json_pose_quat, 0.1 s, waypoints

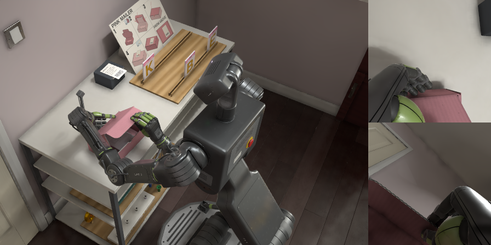R 431 19 937, 98 8 15, -16 9 98, 0, tips 13 39 124, 16 52 126, 4 52 125, -12 50 123, -29 50 110. L 575 31 859, -39 -80 -46, -71 -6 70, 69, tips 15 -5 124, 21 -88 125, 4 -89 125, -12 -91 121, -26 -93 108. Base. Camera -375 861 2221, 36 -56 -75, -82 -58 4
{"right": {"position": [0.431, 0.019, 0.937], "rotation": [0.543, 0.416, 0.500, 0.531], "gripper": 0.000, "thumb": [0.013, 0.039, 0.124], "index": [0.016, 0.052, 0.126], "middle": [0.004, 0.052, 0.125], "ring": [-0.012, 0.050, 0.123], "little": [-0.029, 0.050, 0.110]}, "left": {"position": [0.575, 0.031, 0.859], "rotation": [0.518, 0.726, -0.449, 0.054], "gripper": 0.069, "thumb": [0.015, -0.005, 0.124], "index": [0.021, -0.088, 0.125], "middle": [0.004, -0.089, 0.125], "ring": [-0.012, -0.091, 0.121], "little": [-0.026, -0.093, 0.108]}, "base": [0.000, 0.000, 0.000]}

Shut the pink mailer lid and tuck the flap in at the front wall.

{"right": {"position": [0.435, 0.020, 0.914], "rotation": [0.549, 0.411, 0.491, 0.538], "thumb": [0.015, 0.044, 0.123], "index": [0.019, 0.047, 0.125], "middle": [0.004, 0.051, 0.125], "ring": [-0.012, 0.048, 0.122], "little": [-0.028, 0.050, 0.110]}, "left": {"position": [0.571, 0.030, 0.857], "rotation": [0.516, 0.724, -0.454, 0.061], "gripper": 0.068, "index": [0.021, -0.089, 0.125], "middle": [0.004, -0.090, 0.125], "ring": [-0.012, -0.089, 0.121], "little": [-0.029, -0.090, 0.109]}, "base": [0.001, 0.001, 0.000]}
